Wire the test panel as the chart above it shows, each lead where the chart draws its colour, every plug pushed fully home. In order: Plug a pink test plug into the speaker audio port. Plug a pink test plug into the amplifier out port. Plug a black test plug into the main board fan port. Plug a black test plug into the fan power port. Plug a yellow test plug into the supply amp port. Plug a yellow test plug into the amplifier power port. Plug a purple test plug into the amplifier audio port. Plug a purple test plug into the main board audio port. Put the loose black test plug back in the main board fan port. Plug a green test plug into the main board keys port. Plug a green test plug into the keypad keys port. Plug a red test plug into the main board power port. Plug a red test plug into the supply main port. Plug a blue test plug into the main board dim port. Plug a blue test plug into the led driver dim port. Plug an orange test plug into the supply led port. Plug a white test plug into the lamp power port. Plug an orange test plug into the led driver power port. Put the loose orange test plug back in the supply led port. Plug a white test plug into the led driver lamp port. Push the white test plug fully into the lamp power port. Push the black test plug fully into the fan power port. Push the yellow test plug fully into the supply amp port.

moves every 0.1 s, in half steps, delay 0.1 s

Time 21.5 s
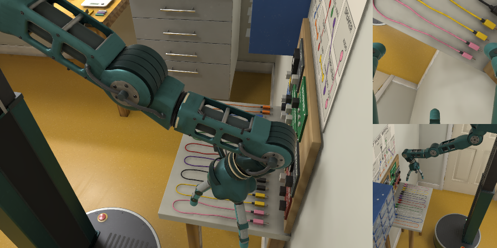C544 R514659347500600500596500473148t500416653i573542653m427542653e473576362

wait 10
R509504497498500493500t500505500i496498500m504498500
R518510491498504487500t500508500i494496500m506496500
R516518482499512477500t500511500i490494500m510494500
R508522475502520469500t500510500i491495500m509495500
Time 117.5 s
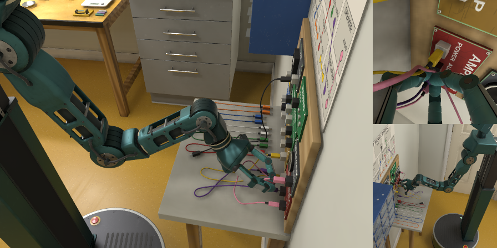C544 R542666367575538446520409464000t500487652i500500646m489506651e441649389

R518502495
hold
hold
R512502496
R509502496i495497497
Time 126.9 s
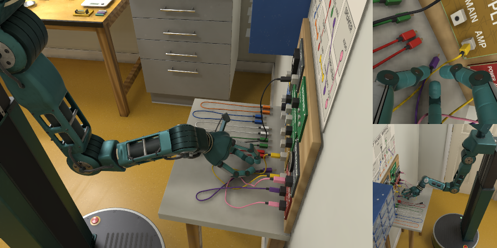C544 R537677392585553496522457412012t500485652i513507651m488507651e427653387

R529512492502480501500t500502501i499500502m501499502
R519514496500488500500t500504501i497499501m503498501
R508514498t500504500i497498500m504498500
R504512500500498500500t500505500i496498500m505497500
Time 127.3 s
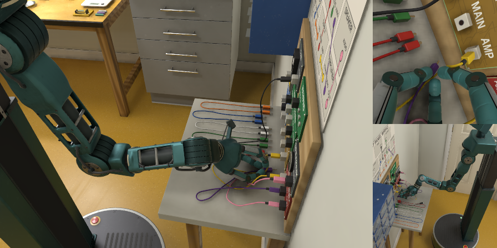C544 R541679391585553502529458414007t500489653i511506652m490506653e432652385

R502510501t500505500i496497500m505497500
R498506503t500505500i496498500m505497500
R490506508t500505500i495497500m506497499
R484506514t500506499i495497499m507496498
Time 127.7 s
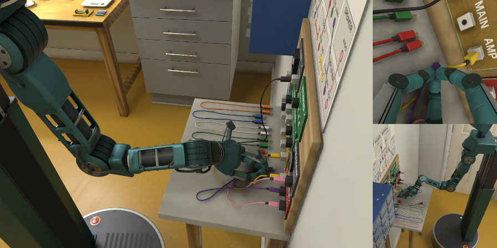C544 R540680392585552503529458414000t500493654i508505654m493504654e432652385

R479506518t500507499i494497499m507496498
R478504519i493496499
R477504518t500504498i495497498m505497497
R477504518t500508496i490494494m511494494
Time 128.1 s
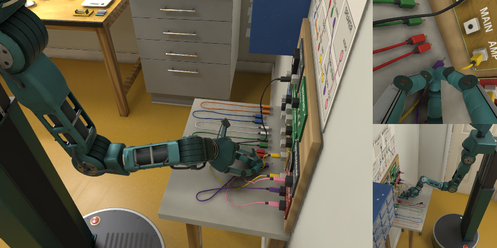C544 R536680395585552503529458414000t500494655i508504655m494503655e427653386

R477504518t500511494i488493492m513492492
R477502518t500510495
R477502518
R479500515
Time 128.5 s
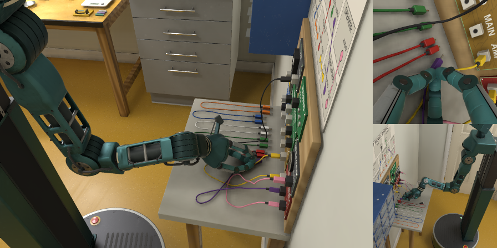C544 R532680398585552503529458414000t500494654i507504654m494503655e423654387

R480496509
R478482505
R476470501t500511495
R479468499
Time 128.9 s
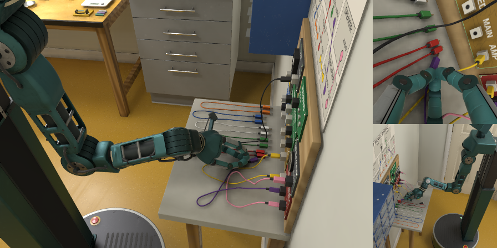C544 R527676400585553503529458414000t500494655i507504654m494503655e419654388

R484476499
R491486499
Rt500502498i497498498m502499497
hold
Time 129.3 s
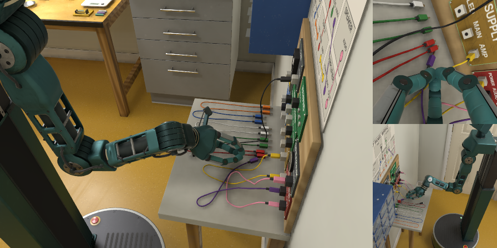C544 R525673400585553503529458414000t500493655i507504654m493504655e418654388

hold
Rt500504497i494497497m506497497
Rt500506497i492496496m508495496
Rt500507496i491495495
R501498498m509495495
Rt500507497
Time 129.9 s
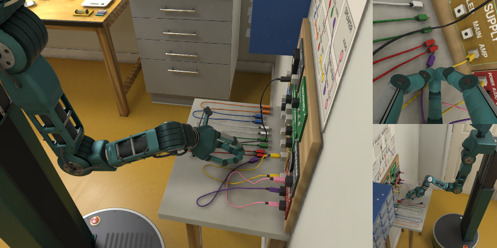C544 R525673399585553503529458414000t500493653i507504654m493504654e418654388

Rt500507497i491495495
hold
Rt500506497i492495496m508495496
hold
hold
Ri493496496m507496496
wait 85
R504500498500492500500
R510502495500482500500
R521502492500474500500
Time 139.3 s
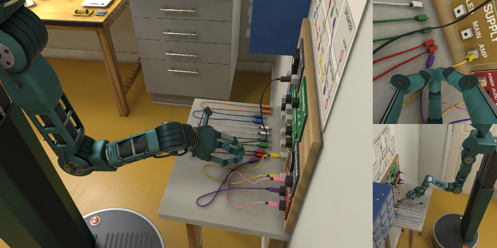C544 R526673399585553508534458416000t500493654i507504654m493504654e421654387

R529504492499472502500
R536502499499480502500t500503498i496498497m504498497
R538502507500490500500t500502499i497498498m503498498
R529510511t500495499i504502498m496502498
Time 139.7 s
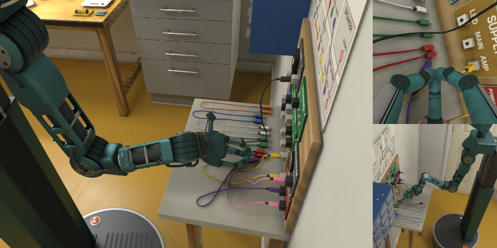C544 R533674399582553520547458422000t500493654i507504654m493504654e431652385

R517516506t500489499i509505499m491505499
R508520503t500489499m491505499
R504522500i507504500
R502520501
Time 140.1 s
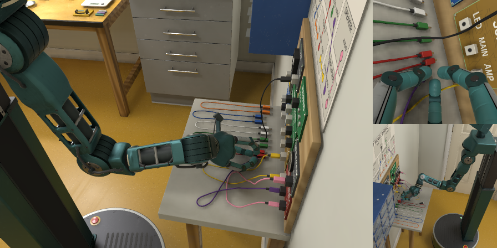C544 R536677400582553521547458422018t500482652i514508653m486508652e432652385

R500514500t500504500i497498500m503498500
R499510502t500503499i496498499m503498499
R497510501t500505498i494496497m506497497
R498510499t500503500i497498500m503498500
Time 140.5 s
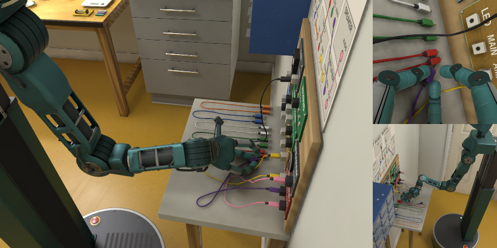C544 R536680400582553521547458422014t500484652i513508652m487508652e432652385

R498510499t500498501i497499501m498501501
hold
Rt500502499i498499499m502499499
Rt500506498i495497496m507496497
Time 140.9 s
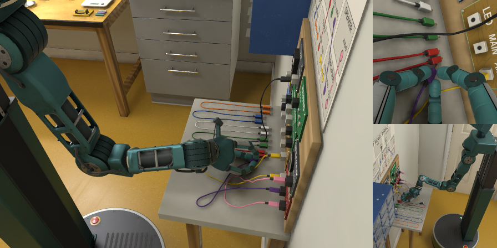C544 R536680400583552521546457423010t500485652i509505652m488507652e432652385

hold
hold
R496502500
R493494500
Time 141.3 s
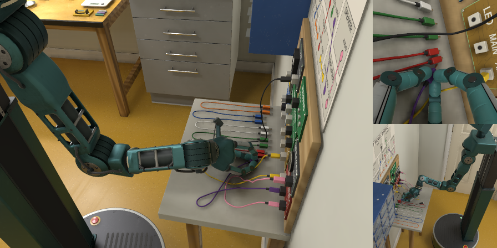C544 R535680400583553521547457423006t500486652i506503649m489506652e432652385

R489482498
R484466495
R487466494t500503498i502501501m504498498
R492484497t500503499i502501502m503498499
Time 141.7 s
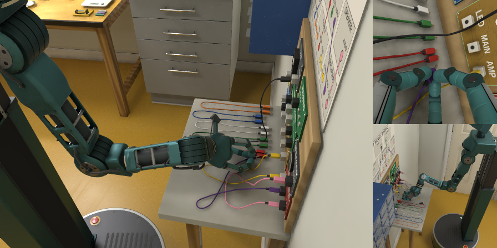C544 R533675399582553521547458422007t500485652i506504649m489506652e430653385

hold
hold
hold
R500486500t500505498i498499499m506497497
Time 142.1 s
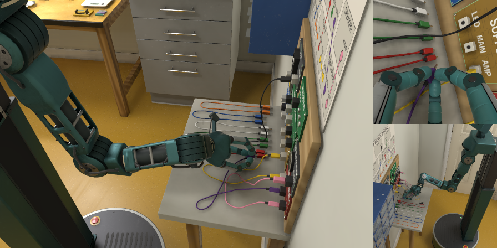C544 R532675399582553521547458422008t500486652i508504651m488507652e430653385

R501470498500502500500i497498498m507496496
R501448491500512500500t500506498i496498498m508496496
R498428485498522499500
R496408472498538499500t500506497
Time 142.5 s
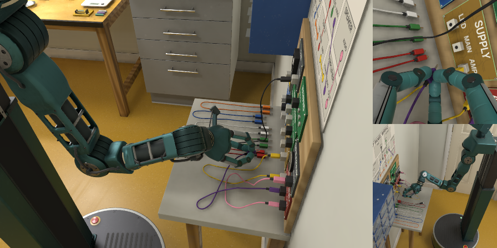C544 R532664397584553513540457419005t500486653i504502649m489506652e431652385

R498398461501552498500
R504404460501554498500
R513420461501550498500t500507497i498499499m509495495
R526448469499534497500t500506498i500500499m507496497
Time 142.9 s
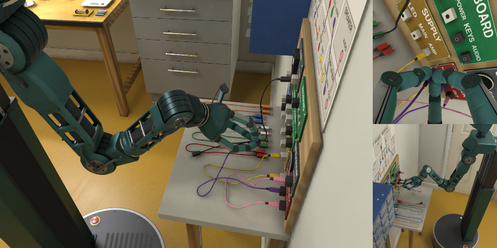C544 R534643387583552480504457410004t500486652i503502648m489506652e437651386

R536474480498518499500i501500500m507496496
R532490487
R523496493500502500500m508496496
R512500496
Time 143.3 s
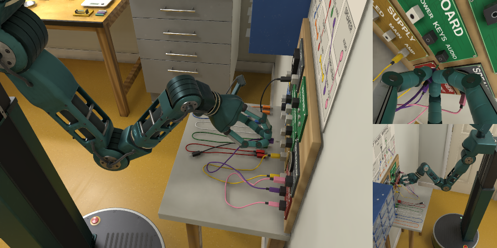C544 R540641385582552475500457410005t500486653i504502648m489506652e444648386

hold
hold
hold
hold
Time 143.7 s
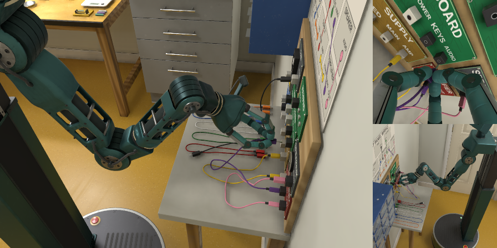C544 R540641384582552475500457410005t500486653i504502648m489506652e444648386

hold
hold
hold
R506500499499494497500
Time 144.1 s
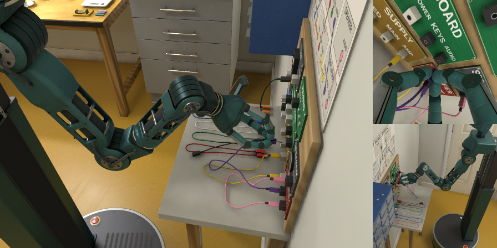C544 R540641384582552475500457410005t500486653i504502648m489506652e444648386

R508502498499488494500
R509502496499490494500
R509500496
R508500498
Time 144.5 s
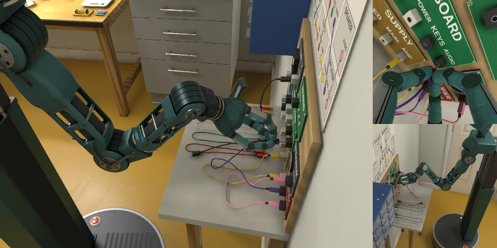C544 R542641384585549480504456410005t500486653i504502648m489506652e444648385

R507500500t500506497m507497497
R506500499
hold
hold
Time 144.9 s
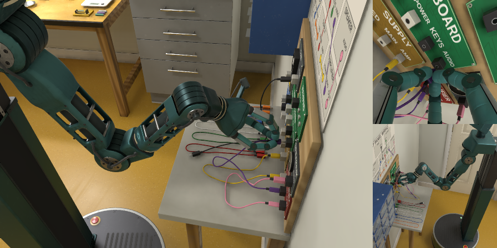C544 R543641384585549480504456410005t500487652i504502648m489507652e445648385

Rt500507496i498499499m509496495
Rt500510495i495497497m512494493
R506500499t500511494i494496496m514493492
R510500499t500507497i499500500m509496496
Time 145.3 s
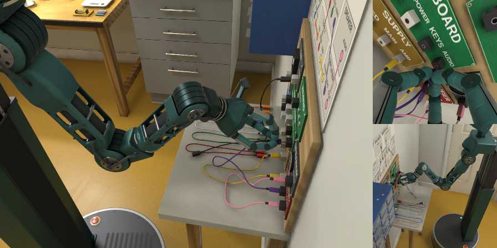C544 R543641384585549480504456410002t500487652i501501647m489506652e445648385

R514500497t500508496i499500500m510495495
R514500497t500509495i498499499m512494494
R514500497t500511494i496498497m514493492
R515502495t500512494i495497496m516492491
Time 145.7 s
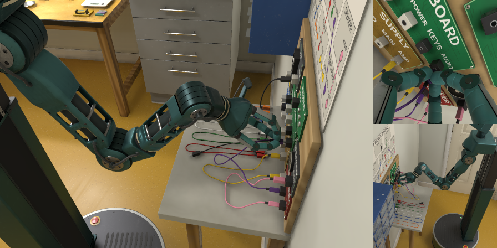C544 R545641384585549480504456410001t500487651i501500647m489506651e446647385

R518502495t500513493i494497496m517491490
R519502496m517492490
R518502495m517492491
Rm517492491
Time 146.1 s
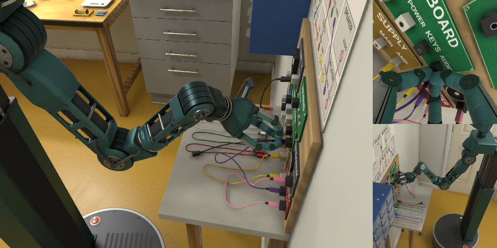C544 R546641383585549480504456410000t500487651i500500646m489506651e447647384

Rm517492491
hold
hold
R509502496
R507502497t500510495i496498497m513494493
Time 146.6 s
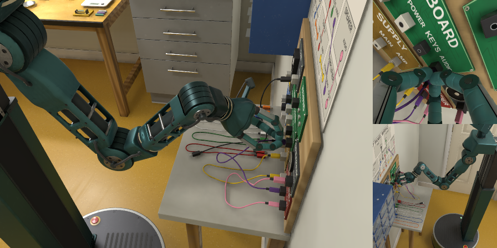C544 R546641383585549480504456410000t500487651i500500646m489506651e447647384

R503500499t500503498i499499499m505498498
R497498501t500499500i501500500m499500500
R489492503t500499500i501501500
R478486505498498499500t500499500i502501501m499501500
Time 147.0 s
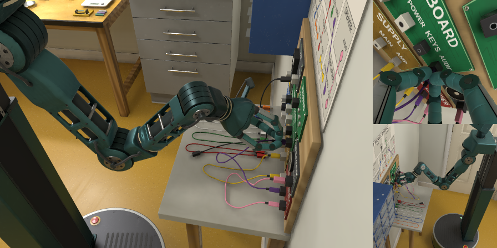C544 R545640383585549480504456410004t500485652i501500646m488507652e447647385

R468480510485498498500t500498499i503502500m499501499
R462482516470498495500t500497500i506503501m497502500
R463488517448494493500i510506503
R470496514429490493500t500498501i511506505m497502501
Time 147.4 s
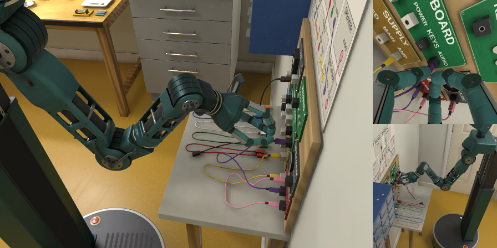C544 R539637386587543474504443418009t500483651i505503647m486508652e442649388

R472502511418486495500i509505505
R471504508415482501500i506504503
R471506508413478507500t500499500
R473508509414476512500
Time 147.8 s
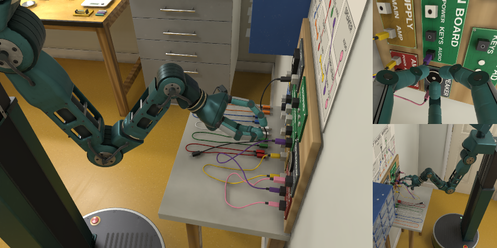C544 R533637388591522466510406466020t500481652i515509652m484509652e433652393

R474512515416472518500i501501500
R477516518420470523500
R478522524421470528500
R477524528421468531500
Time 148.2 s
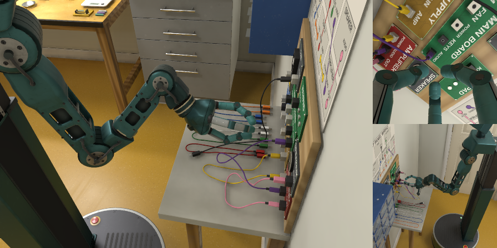C544 R527639391595516475524407529021t500481652i516509652m484509652e426653394

R478530531424466535500
R479532534426466539500
R479536534427466541500
R476538534427466544500
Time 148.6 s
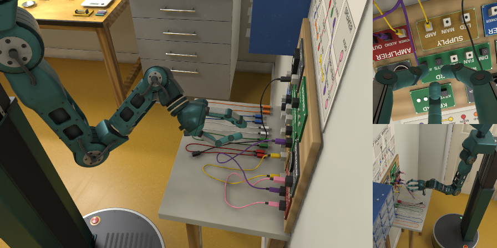C544 R523646398594531486529446579022t500481652i516509652m484509652e423654395

R473538535429466545500
R472536537431466546500
R472534537432466547500
R471532538433466550500
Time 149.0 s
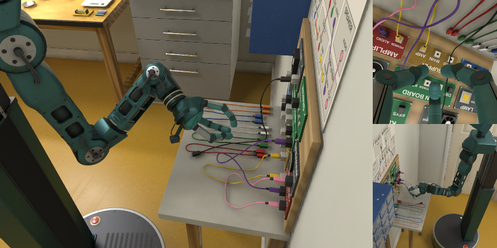C544 R516655406583554486515502599022t500481652i516509652m484509652e423653397

R471528538432468552500
R470524540432468552500
R471516543433466550500
R470510547435466551500
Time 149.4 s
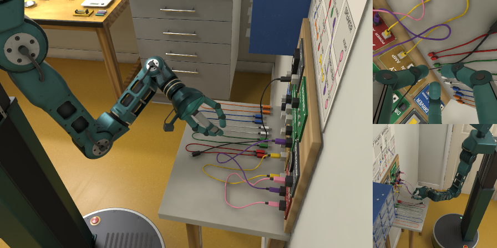C544 R509661415561573469477554581022t500481652i516509652m484509652e426652403

R472502551432468552500
R475496555432468552500
R481490564435466551500
R486486571435466554500
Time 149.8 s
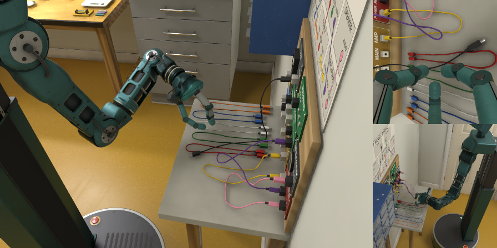C544 R503661425546572448442569544022t500481652i516509652m484509652e429649414

R493482576437466555500
R503482578442466558500
R519492571450472565500
R532502554461482570500
